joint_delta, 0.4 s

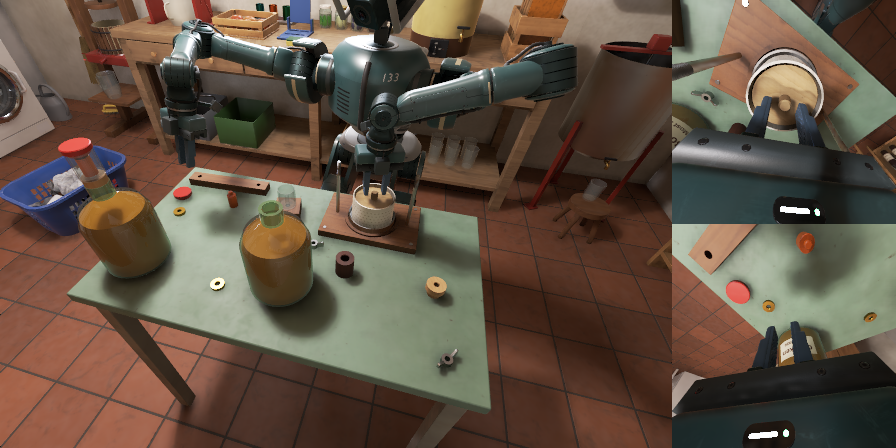R joints 131 68 -123 107 -85 82 -132, 464 -364 926, 24 -5 -97, 20 98 0, 20. L joints 126 33 -117 125 -66 69 -72, 333 104 884, -1 -1 -100, -46 89 0, 35. Torso joints 262. Base. Camera 995 253 1400, -68 -26 -69, -37 93 2

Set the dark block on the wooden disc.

R502500501499502502499500 L464485513357513552300531 T498 B500500500
